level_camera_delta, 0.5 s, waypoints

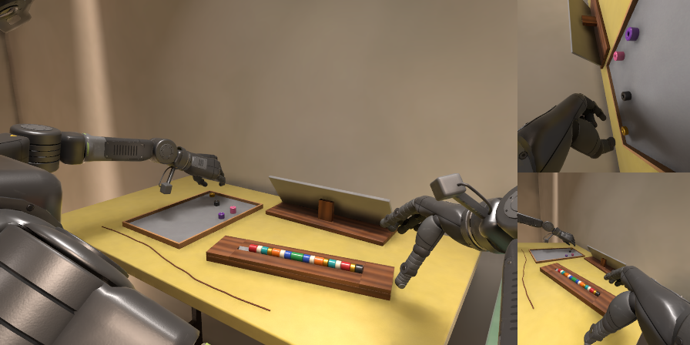R 211 272 535, -46 81 36, 12 -34 93, 96, tips 15 -12 123, 21 106 124, 4 106 125, -13 107 122, -28 104 102. L -144 352 1135, 9 65 76, -100 4 8, 21, tips 15 -22 125, 15 -72 125, 6 -44 74, -10 -41 66, -21 -39 59. Base. Camera 407, 0 27 96, 100 0 0

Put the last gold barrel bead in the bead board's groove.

R500500500 L494517514507505504500t500500500i500500500m500500500r500500500l500500500 B500500500
